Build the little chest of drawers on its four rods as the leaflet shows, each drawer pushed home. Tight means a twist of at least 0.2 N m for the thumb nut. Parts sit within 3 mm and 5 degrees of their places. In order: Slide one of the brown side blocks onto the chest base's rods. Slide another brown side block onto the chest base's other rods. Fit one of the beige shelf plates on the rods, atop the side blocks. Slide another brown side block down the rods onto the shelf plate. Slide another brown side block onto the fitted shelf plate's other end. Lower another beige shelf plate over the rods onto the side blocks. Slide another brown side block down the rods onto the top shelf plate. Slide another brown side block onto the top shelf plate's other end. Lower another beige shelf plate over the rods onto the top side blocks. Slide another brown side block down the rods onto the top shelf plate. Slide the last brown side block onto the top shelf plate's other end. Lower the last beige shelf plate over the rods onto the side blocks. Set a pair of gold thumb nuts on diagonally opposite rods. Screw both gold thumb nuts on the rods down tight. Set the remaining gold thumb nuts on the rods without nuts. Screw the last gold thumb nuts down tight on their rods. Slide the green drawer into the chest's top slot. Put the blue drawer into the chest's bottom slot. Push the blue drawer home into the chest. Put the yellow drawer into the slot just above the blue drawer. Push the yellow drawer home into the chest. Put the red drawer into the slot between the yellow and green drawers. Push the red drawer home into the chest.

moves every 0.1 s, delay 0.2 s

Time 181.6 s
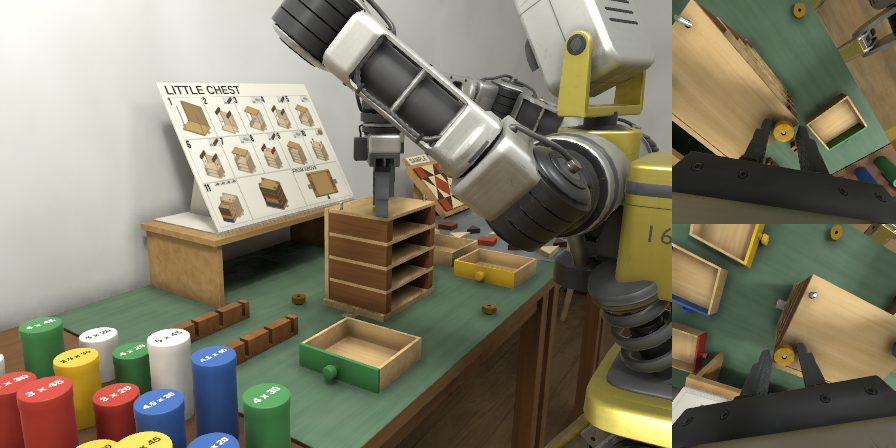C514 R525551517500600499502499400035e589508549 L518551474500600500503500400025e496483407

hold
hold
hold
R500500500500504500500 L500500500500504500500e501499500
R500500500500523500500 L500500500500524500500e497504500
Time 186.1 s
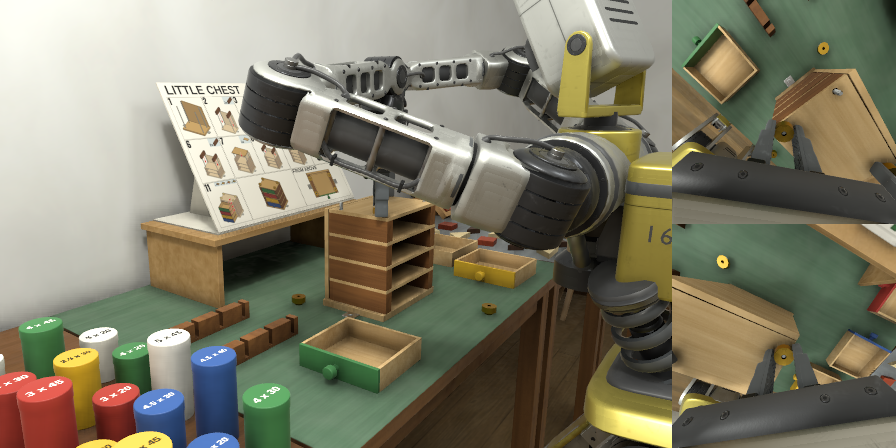C514 R525551516500600499503501600024e592492543 L518551474500600500501500600024e484506411

R500500500500538500500e501489493 L501500500500539500500
R500500500500525500500 L500500500500524500500
hold
hold
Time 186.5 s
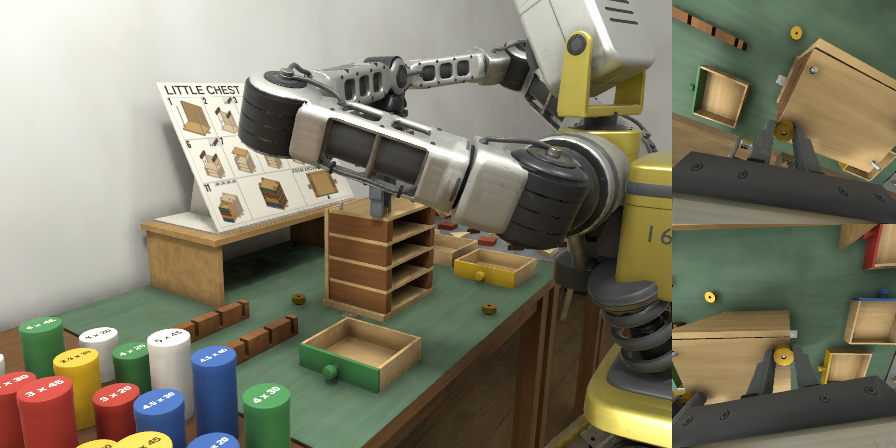C514 R525551516500600499552501585025e593488541 L519551474500600500553500585024e483509412

hold
R500500500500523500500 L500500500500521500500
R500500500500545500500 L500500500500543500500e499506502
R500500500500552499500 L500500500500553500500
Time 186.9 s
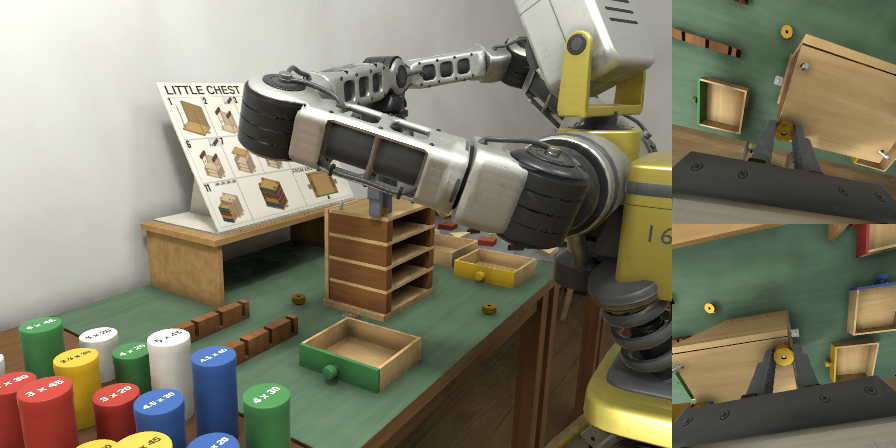C514 R525551516500600499558501581025e593487540 L518551474500600500558500581023e483510412

R500500500500548499500 L500500500500550500500
R500500501500531500500 L500500500500531500500
L500500500500511500500
hold
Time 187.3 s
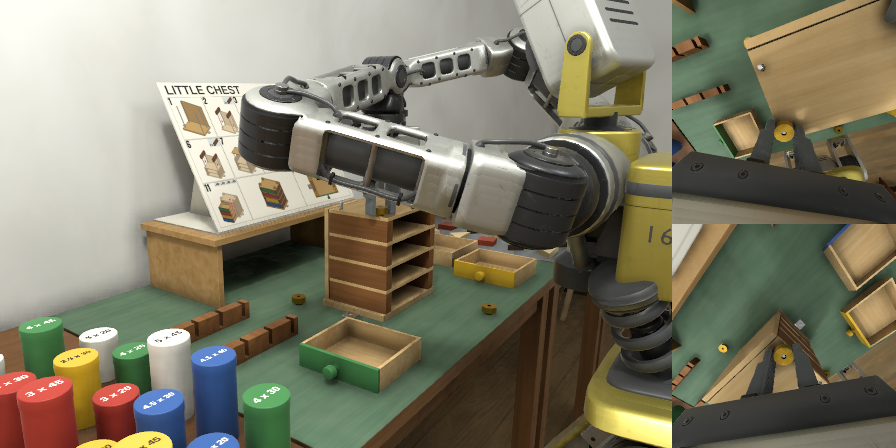C514 R525551516500600500597500524025e593483537 L518551474500600500597500524024e483513414

R500500500500501500500
L500500500500500500521
hold
hold
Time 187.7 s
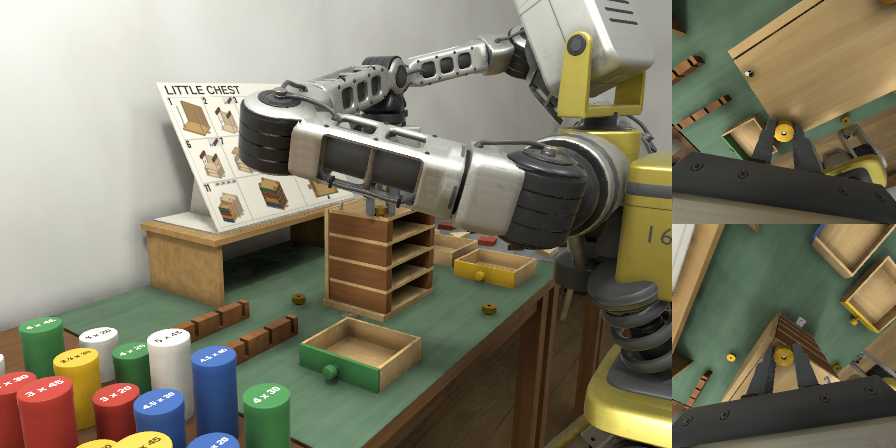C514 R525551516500600500598500520025e593483537 L518551474500600500598500520044e483513414

hold
L500499500
L500495500500499500500e501493498
L500489501500497500500e503485497
L497482502500490500500e505479496
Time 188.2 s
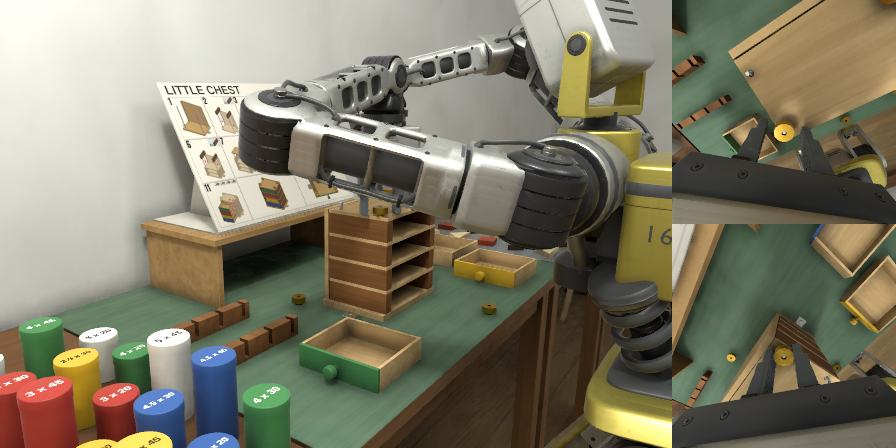C514 R525551516500600500598500520025e593483537 L518550474500600500598500520044e483512413

L495479503500481500500e505480495
L492482504500470500500e505484497
R500500500500501500519 L489488505500461500500e504488498
L488494506500457500500e504489498
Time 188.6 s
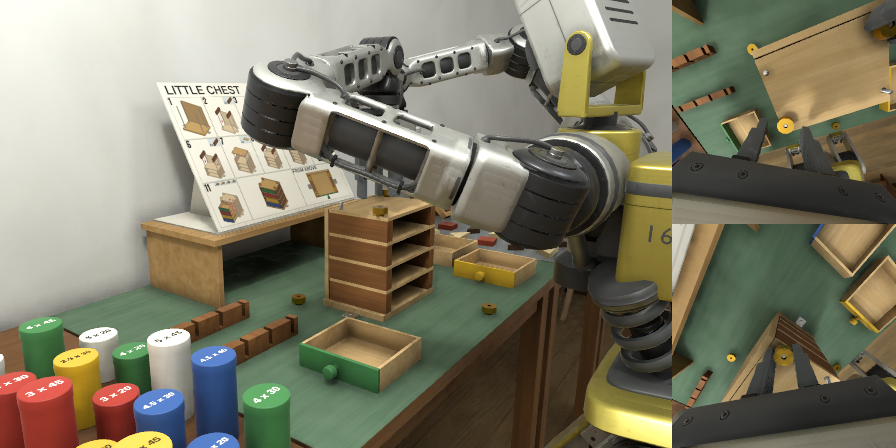C514 R525551516500600500598500520025e593483537 L516542475500600500588500547044e485504412

R500499500 L488498506500457500500
R500494500500499500500 L488499506500457500500
R501487499500497500500 L488499506500456500500
R504479496500490500500e506493496 L489500506500456500500e504492499
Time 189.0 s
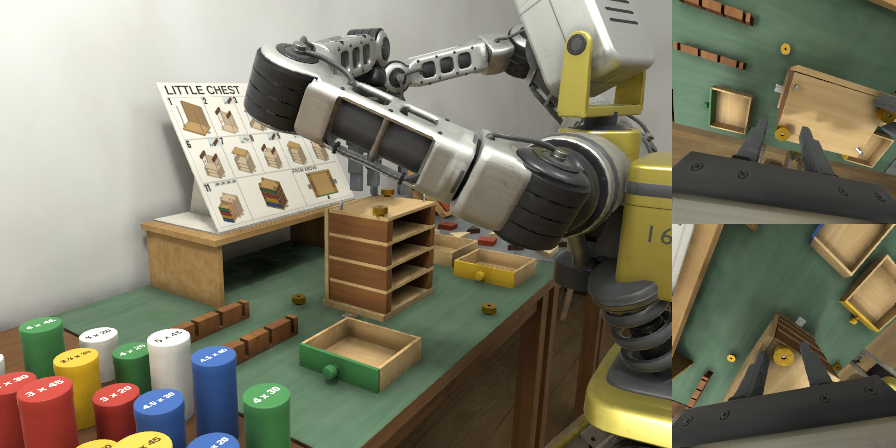C514 R525550517500600500598500520044e593483537 L511541478500600500541500591044e486500411

R506474494500481500500e508493497 L489500506500457500500e504491499
R510476490500470500500e509497501 L488499506500457501500e504492500
R513483487500461500500e509500505 L488499506500456500500e504493501
R514491486500457500500e507503507 L488499506500456500500e504493501
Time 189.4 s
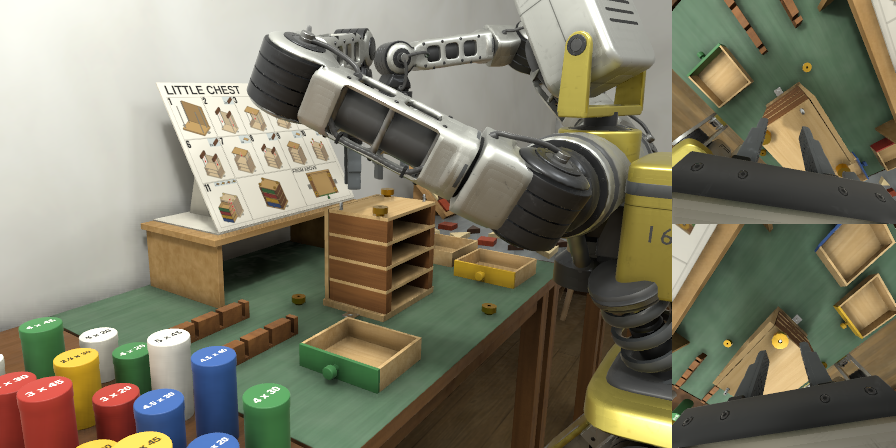C514 R529539513500600500584500554044e597481536 L505540481500600500467500595044e488497411

R514495486500457500500e506506508 L488499506500457500500e504493502
R514497487500457500500e505507508 L488500506500457500500e504494502
R514497487500457500500e504506507 L488500506500456500500e504494502
R514498486500456500500e503506506 L488500506500456500500e504494503
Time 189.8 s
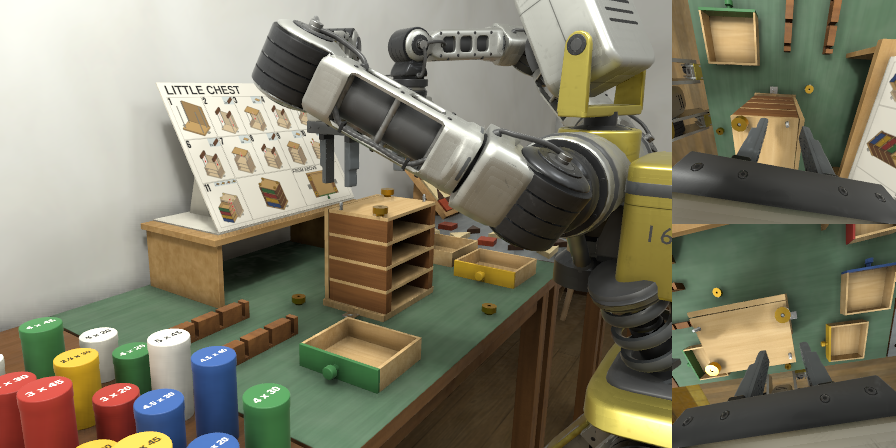C514 R534537508500600500541500591044e600483539 L500540483500600500421500561044e490494412

R514497486500456500500 L488501506500457500500e504495503
R514497486500457500500 L488504506500457501500e504496504
R514498486500457499500 L488506506500456501500e504496504
R514500486500456499500 L488506506500456500500e503497504
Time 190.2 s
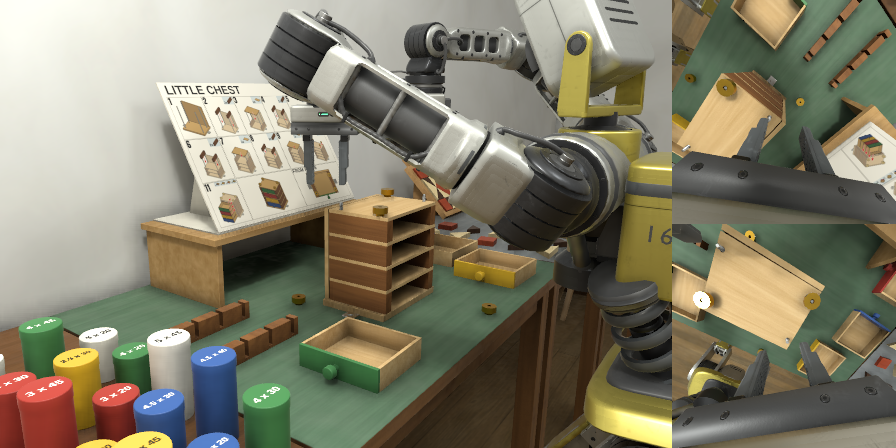C514 R541536502499600500476500597044e601485542 L495541486500600500400500499044e491492414

R514502486499456500500 L488507506500457500500e503497505
R514506486499457500500 L489511506500457500500e503498505
R514511486500457500500 L489514506500456500500e502500505
R514516486500457500500 L488518505500456500500e501502506
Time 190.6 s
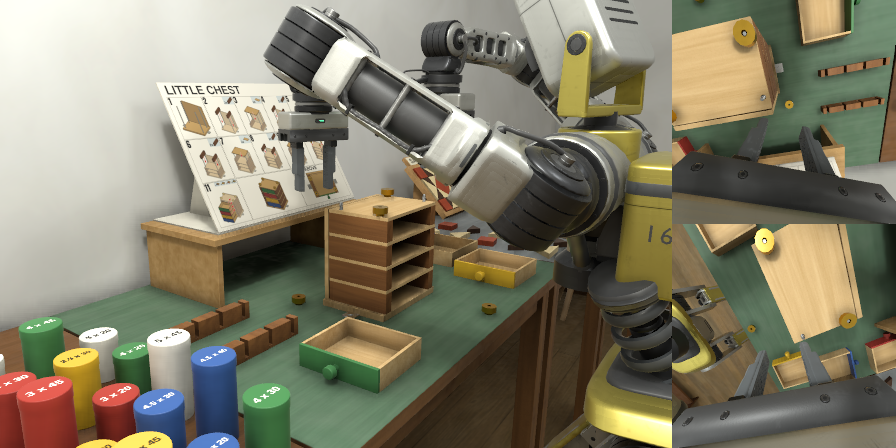C514 R547537496500600500421500561044e600489544 L490545488500600500422500437044e493491416

R514520486500457499500 L488522506500457500500e500504507
R513530487500458499500 L488524506500457500500e500505508
R512540487500460500500 L488524506500456500500e500505508
R512550488500462500500 L488524506500456501500e501505509
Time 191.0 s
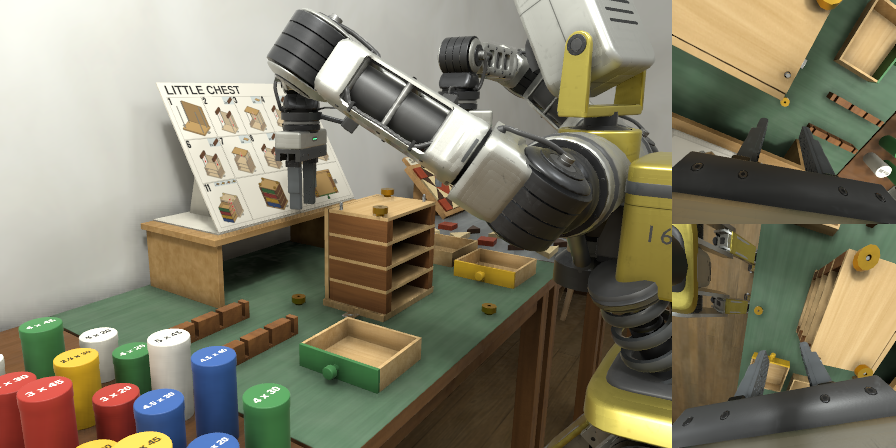C514 R554549489500600500400500492044e596496547 L483555491500600500487500401044e493492419

R511556488500464500500 L488524506500457501500
R510556489499467500500 L489524506501458500500e496513507
R510551491499471500500 L490521505501461500500e495513507
R508539493500479500500 L492516504500471500500
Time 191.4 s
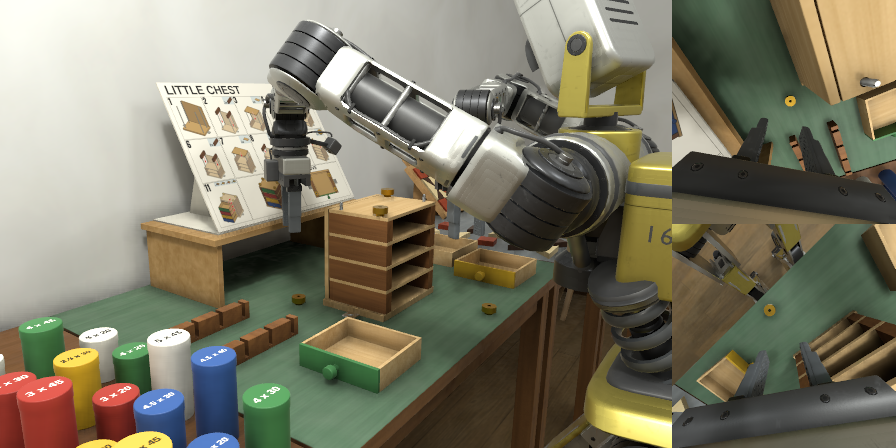C514 R558570485500600500415500447044e589509550 L479564493500600500543500410044e492496424

R506524495500488500500 L495510503500482501500
R503511498500495500500 L498505501500491501500e498505501
R501503500 L499501500
R500500500500500500500
